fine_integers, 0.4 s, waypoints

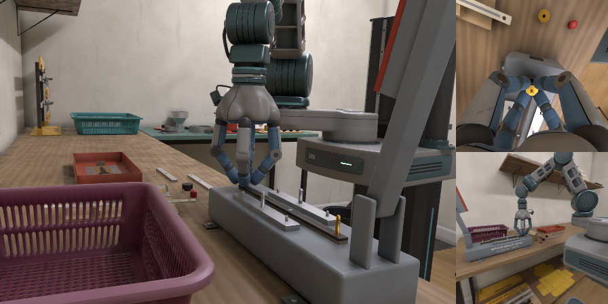R 482 125 88, -1 0 -100, -76 65 0, 14, tips 0 -16 157, 16 0 157, 0 17 157, -17 0 157. Camera 871 664 230, -54 -83 -15, -84 54 3
48165,12455,8781,13047,-28531,-48,1376,0,-1604,15687,1606,0,15703,0,1672,15696,-1675,0,15681

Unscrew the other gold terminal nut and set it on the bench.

48173,12467,9067,23512,-20829,32,0,0,-468,15113,-174,0,14736,0,-23,14762,58,0,14730
